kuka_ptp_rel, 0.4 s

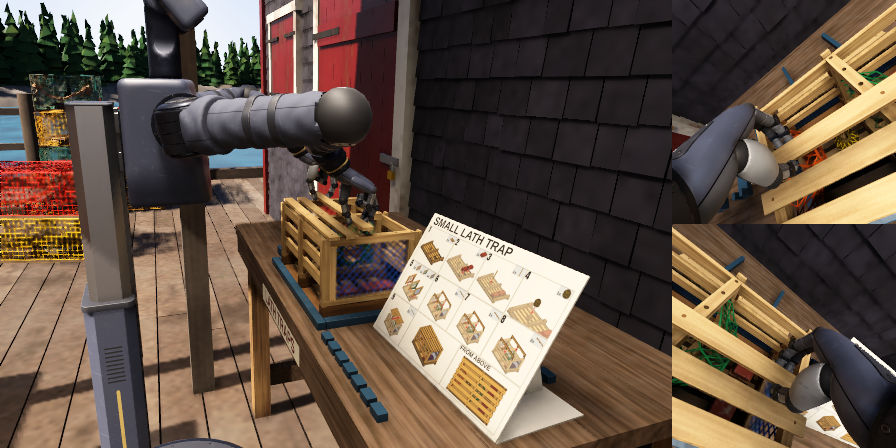R joints 100 51 -109 133 50 -76 92, 458 -162 231, -2 0 -100, 100 -4 -2, 21, tips 15 29 124, 24 65 125, 7 65 125, -10 43 56, -22 42 51. L joints 99 43 -106 129 52 -76 92, 467 114 231, -2 0 -100, -100 3 2, 21, tips 15 -29 124, 24 -64 126, 6 -65 125, -10 -43 56, -22 -42 51. Torso joints 821. Base. Camera -21 -1225 545, 36 89 -27, 93 -37 2

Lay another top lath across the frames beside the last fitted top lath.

R: PTP_REL {A1 -1.14, A2 -0.09, A3 -0.49, A4 -0.36, A5 -1.49, A6 0.45, A7 0.35}
R: GRIP(5.8)
L: PTP_REL {A1 -1.17, A2 -0.27, A3 -0.52, A4 -0.44, A5 -1.50, A6 0.39, A7 0.41}
L: GRIP(6.1)
L: SET_index({index_x 0.2, index_y 0.9, index_z -0.4})
